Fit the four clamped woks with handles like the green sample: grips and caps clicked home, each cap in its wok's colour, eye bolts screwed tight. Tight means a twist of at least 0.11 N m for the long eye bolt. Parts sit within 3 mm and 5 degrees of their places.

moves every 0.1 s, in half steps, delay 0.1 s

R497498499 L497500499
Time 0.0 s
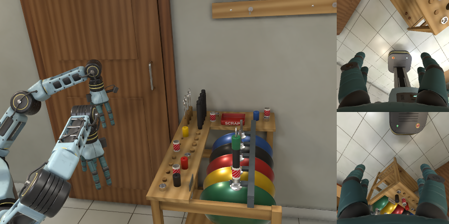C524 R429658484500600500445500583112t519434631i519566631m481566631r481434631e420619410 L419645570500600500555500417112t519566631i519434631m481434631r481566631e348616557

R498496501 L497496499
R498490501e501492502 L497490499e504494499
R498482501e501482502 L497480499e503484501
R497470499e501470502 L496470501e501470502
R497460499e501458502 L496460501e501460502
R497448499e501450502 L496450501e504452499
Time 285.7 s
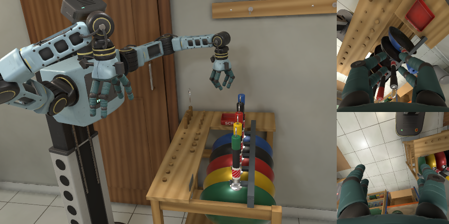C524 R457587467500600500544500590112t519434631i519566631m481566631r481434631e388560449 L553640633501600500587500550024t518520631i519479631m481480631r481521631e488594668

L430526627501376502500e402502552
L430528627501376502500e403504543
L430528627500376500500e405504536
L430528627500376500500e406504529
L430528627501376502500e412502521
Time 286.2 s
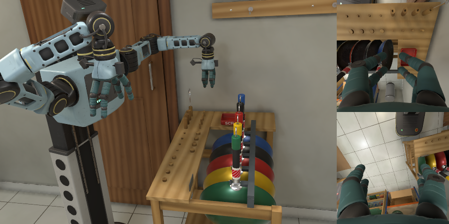C524 R457587467500600500544500590112t519434631i519566631m481566631r481434631e388561449 L539646659500600500516500599024t518520631i519479631m481480631r481521631e467595679

L430528625501376502500e420502515
L432526624501378502500e427502511
L432526624500378500500e434502506
L433526624500380500500e439500504
L436524614503388501500e452500503
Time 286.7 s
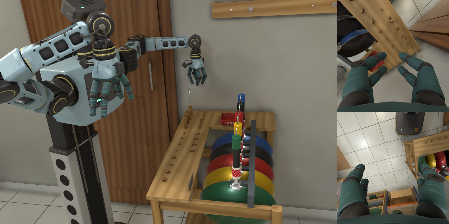C524 R457587467500600500544500590112t519434631i519566631m481566631r481434631e388560449 L526652685500600499434501575024t518520631i519479631m481480631r481521631e450595682

L442520601503400501500e463502497
L454516577503424501500
L469510553502448499500
L483504528500472500500
hold
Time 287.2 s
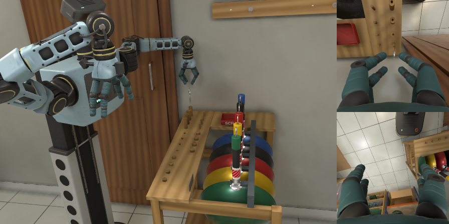C524 R457587467500600500544500590112t519434631i519566631m481566631r481434631e388560449 L516656703500600500403500525024t518520631i519479631m481480631r481521631e443595682

L497500503500496500500
hold
hold
L497498499
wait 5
L499498498
hold
hold
L497498499
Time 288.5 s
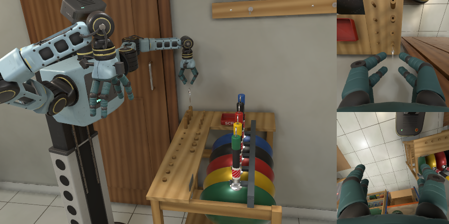C524 R457587467500600500544500590112t519434631i519566631m481566631r481434631e388560449 L516656704500600500402500522024t518520631i519479631m481480631r481521631e443595682

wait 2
L498512501t500496500i500504500m500505500r500495500
L498528501
L500554500t500496500i500504500
L500570500m500503499r500496499e508514499
L498566501t500495498i500508497m500508497r500491497e506516500
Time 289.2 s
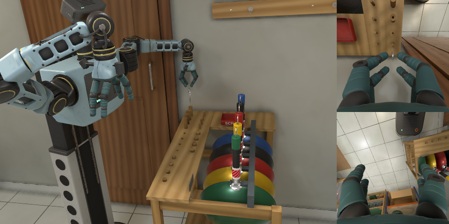C524 R457587467500600500544500590112t519434631i519566631m481566631r481434631e388560449 L516661704500600500402500522016t518516631i519483631m481485631r481516631e443596682

L498548501t500499499i500502499m500502499r500497499
L498526501t500501501i500500501m500498501r500502501
L497510499
hold
hold
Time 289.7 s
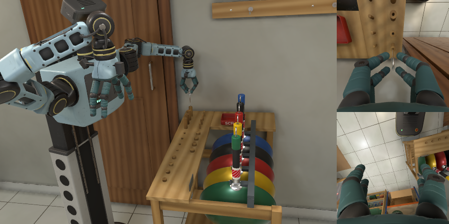C524 R457587467500600500544500590112t519434631i519566631m481566631r481434631e388561449 L516670704500600500402500522014t518515631i519485631m481486631r481514631e445598682

hold
Lt500497500i500502500m500502500r500498500
Li500503500r500497500
Lt500497500m500503500
Lt500496499i500503499m500503499r500497499
Lt500496499i500504499m500503499r500496499
Lt500496499m500503499
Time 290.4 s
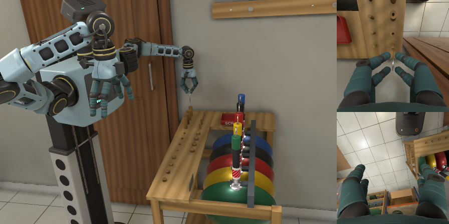C524 R457587467500600500544500590112t519434631i519566631m481566631r481434631e388561449 L516670704500600500402500522007t518511631i519488631m481488631r481512631e445598682

Lt500496499i500503499r500497499
Li500503499m500502499r500497499
Lt500498500i500503499m500502500r500497499
Lm500502500
Lt500498500i500503499r500497499
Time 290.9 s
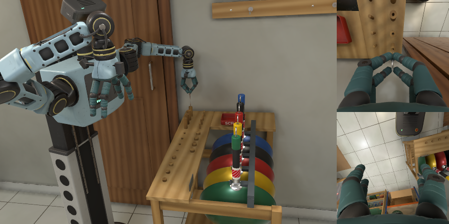C524 R457587467500600500544500590112t519434631i519566631m481566631r481434631e388561449 L516670704500600500402500522000t518506630i519492630m481491630r481508630e445598682

Lt501498499
Lt501497499m500503499
hold
Lt500498499
Lm500504498
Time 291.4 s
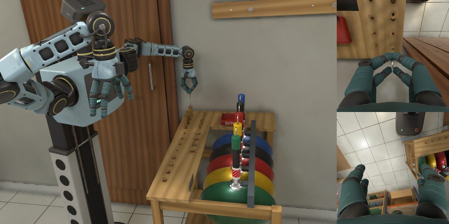C524 R457587467500600500544500590112t519434631i519566631m481566631r481434631e388561449 L516670704500600500402500522000t519504630i519493630m481491630r481507630e445598682

L497486499t499500499
L497470499
L497438499
L497402499e492484501
L500384496500502500500e492484501
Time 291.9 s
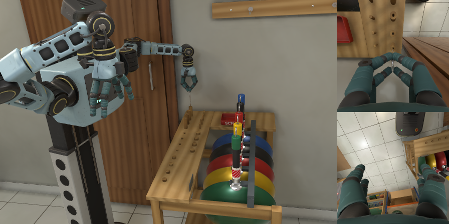C524 R457587467500600500544500590112t519434631i519566631m481566631r481434631e388561449 L516666704500600500402500522000t519505629i519493629m481492630r481507630e444597682

L503388490500508500500e499488503
L509414478500520500500
L517446459500536500500
L529468440500554500500
L539480421500572500500
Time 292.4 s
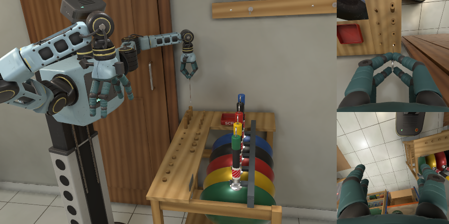C524 R457587467500600500544500590112t519434631i519566631m481566631r481434631e388560449 L517646701500600500405500531000t519505629i519493629m481492630r481507630e443594682

L544482408500582500500
L548482401500588500500e542500499
L547482399500590500500e551506498
L546482397500592500500
L547482399500592500500
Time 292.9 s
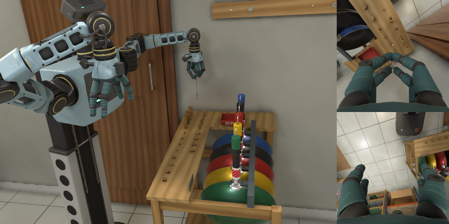C524 R457587467500600500544500590112t519434631i519566631m481566631r481434631e388560449 L527642683500600500436500577000t519505629i519493629m481492630r481507630e450594682

L547482399500592500500
L547482399498592501500
L547482399497590499500
L547482399497590499500
L547482399499590498500
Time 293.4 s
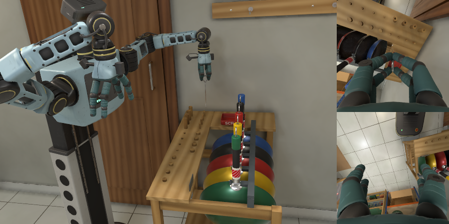C524 R457587467500600500544500590112t519434631i519566631m481566631r481434631e388560449 L537639662500600500497500600000t519505629i519493629m481492630r481507630e463593680

L547482399500592500500
L547480399500592500500
L549472404500592500500
L552456412499592498500
L554430428499592498500
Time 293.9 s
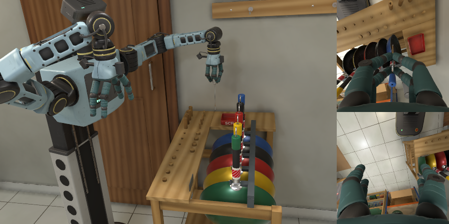C524 R457587467500600500544500590112t519434631i519566631m481566631r481434631e388560449 L548635642499600500558500581000t519505629i519493629m481492630r481507630e480594674

L557400446499592498500e579484438
L554380462500588500500e578472430
L552376474500580500500e567454430
L557390481500576500500e558442427
L566414483499576498500e555440419
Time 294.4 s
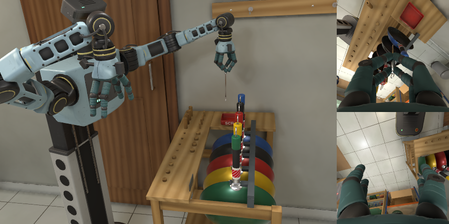C524 R457588467500600500544500590112t519434631i519566631m481566631r481434631e388560449 L560616631499600500595501531000t518505629i519493629m481492630r481507630e496590661

L573444485501572497500e551448414
L570472486501564497500
L556488490501548497500
hold
hold
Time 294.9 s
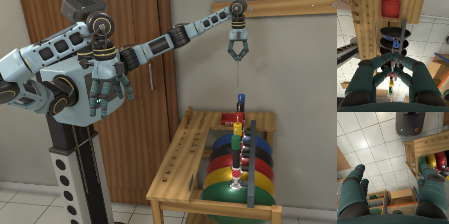C524 R457587467500600500544500590112t519434631i519566631m481566631r481434631e388560449 L574605627499600500599501483000t518505629i519493629m481492630r481507630e506580645

L501500502
hold
hold
hold
hold
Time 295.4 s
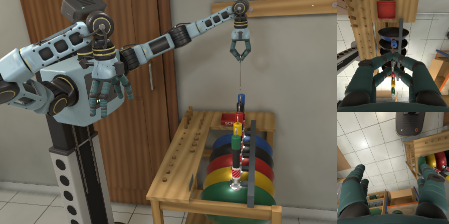C524 R457587467500600500544500590112t519434631i519566631m481566631r481434631e388560449 L575605627500600500598500478000t518505629i519493629m481492630r481507630e507580643

hold
hold
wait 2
L497502499
L499506496
L499512492
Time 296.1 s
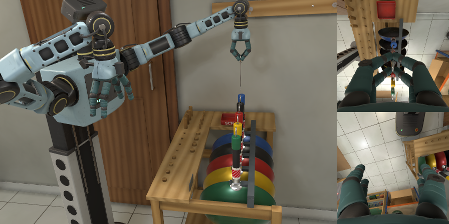C524 R457587467500600500544500590112t519434631i519566631m481566631r481434631e388560449 L576605627500600500598500478000t518505629i519493629m481492630r481507630e507580643

L500518489
L501516491
L500514494
L499510496
L497508497
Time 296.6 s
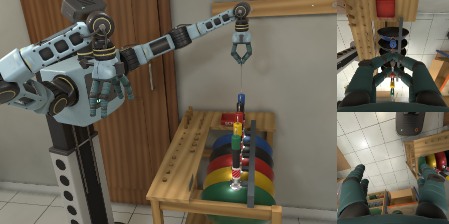C524 R457587467500600500544500590112t519434631i519566631m481566631r481434631e388560449 L576608625500600500598500478000t518505629i519493629m481492630r481507630e507581643

L497506499
L497506499
hold
L496504500
hold
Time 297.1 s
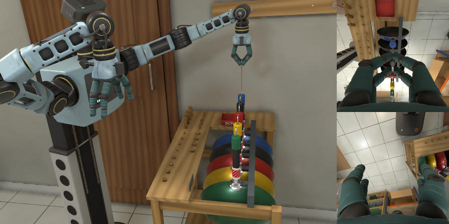C524 R457587467500600500544500590112t519434631i519566631m481566631r481434631e388560449 L576610625500600500598500478000t518505629i519493629m481492630r481507630e507582644

hold
hold
hold
hold
L498502501
L497508503
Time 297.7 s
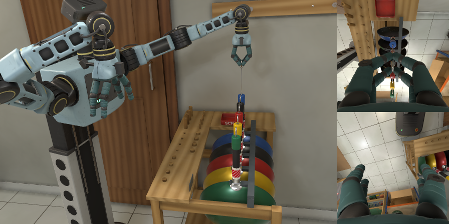C524 R457587467500600500544500590112t519434631i519566631m481566631r481434631e388560449 L576611625500600500598500478000t518505629i519493629m481492630r481507630e507582644

L496522506
L495536508497500499500
L495554508
L495568508
L497586503
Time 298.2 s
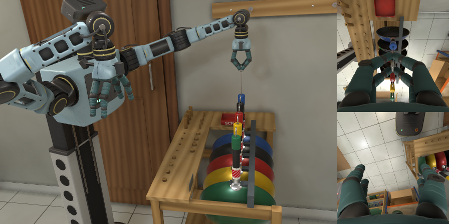C524 R457587467500600500544500590112t519434631i519566631m481566631r481434631e388560449 L576617626500600499598500478000t518505629i519493629m481492630r481507630e506585647

L499598496
L498604494
L498600494
L497580497
L497558499
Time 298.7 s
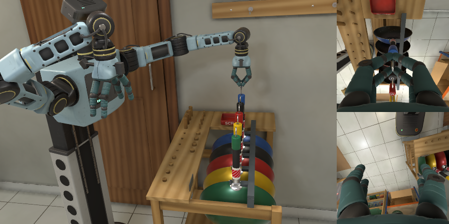C524 R457587467500600500544500590112t519434631i519566631m481566631r481434631e388560449 L576638626500600499598500478000t518505629i519493629m481492630r481507630e504592651

L496534500
L496518500
hold
Lt500500501
Lt500499501i500502500
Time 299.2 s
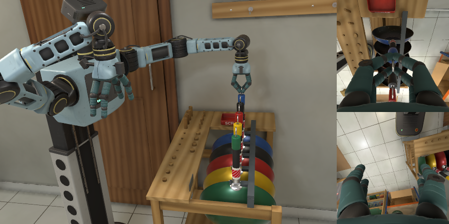C524 R457587467500600500544500590112t519434631i519566631m481566631r481434631e388560449 L576644625500600499598500478000t519506629i519494629m481493629r481508630e504594652

Lt500498501
L498500501m500502500
hold
Lt499498499i500502499
hold
L497500497500514500500t500495498i500505498m500505498r500494498
L496500495502538499500t500490495i500513494m500514493r500486493
L495500493502566499500t500486492i500519489m500521488r500479488
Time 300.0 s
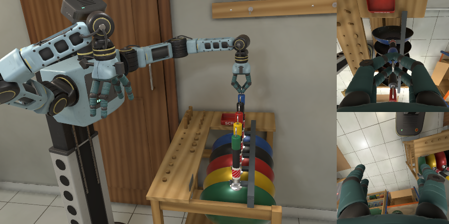C524 R457587467500600500544500590112t519434631i519566631m481566631r481434631e388560449 L576644625500600499597500475000t519504630i519495629m481493630r481508630e504594652

L496500495502594499500m500519489
L494500496500604500500
L495500498500598500500t499487493i500520489r500480489
L495500498500574500500
L495500498500544500500
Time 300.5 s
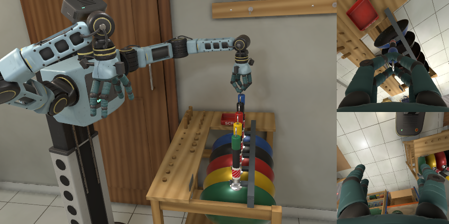C524 R457587467500600500544500590112t519434631i519566631m481566631r481434631e388560449 L576644625500600499564500424000t520503629i519495630m481496628r481507629e504595651

Li500520488
hold
hold
hold
L496498500496494491500t499491494i500517490m500514492r500484491
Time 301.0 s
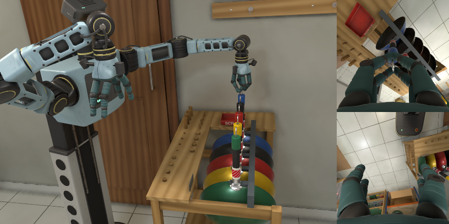C524 R457587467500600500544500590112t519434631i519566631m481566631r481434631e388560449 L576644625500600499554500416000t520502629i519495630m481496628r481506629e504595651

L494498502492484484500t499503499i500503497m500501498r500497497
L493500505489478476500t499516502i500487501m500486502r500512501
L494500507488476473500t499520502i500480502m500481502r500517502
L493498511489474470500t499519501i500480502m500481502r500518502
L492498512489474470500t500509500i500489501m500489501r500510501
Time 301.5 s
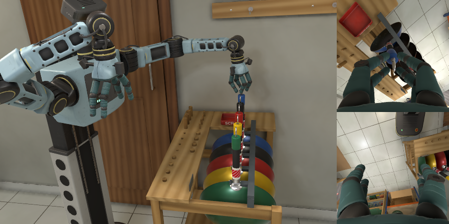C524 R457587467500600500544500590112t519434631i519566631m481566631r481434631e388560449 L576644626513599495562487423021t519519631i519482631m481482630r481518630e499595658

L490498512491474469500t500502500i500496500m500496500r500504500
L486498514491474471500
L484498515491474471500
L480498514494474472500
L471498507497474480500
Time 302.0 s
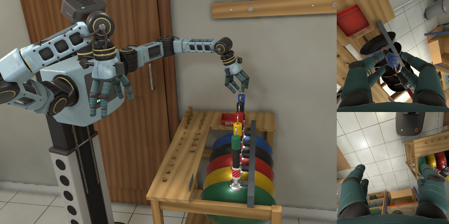C524 R457587467500600500544500590112t519434631i519566631m481566631r481434631e388560449 L575644629535593493571469437032t519524631i519476631m481476631r481525631e489595668

L464500501498472488500
L468500506499472496500r500499500
L477500519500470500500r500497500
L493498533500470500500r500496500
L508498538500470500500r500495499
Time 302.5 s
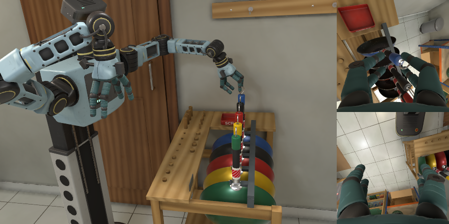C524 R457588467500600500544500590112t519434631i519566631m481566631r481434631e388560449 L570644631542591500580463453032t519524631i519476631m481476631r481528632e482595673

L518498532500470500500r500494499
L525500521500468500500
L523500498500468500500
L514500475500468500500r500503501
L498498456500470500500r500505501
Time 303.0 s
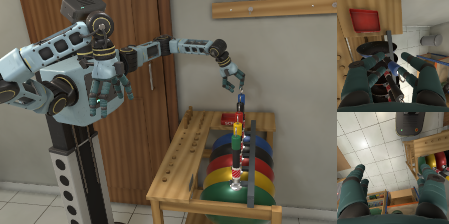C524 R457587467500600500544500590112t519434631i519566631m481566631r481434631e388560449 L573644635541591509588463471032t519524631i519476631m481476631r481519630e485595671

L486498446500472500500
L474498448500476500500r500506501
L467498457502484499500r500503501
L464498484502490499500
L467498510
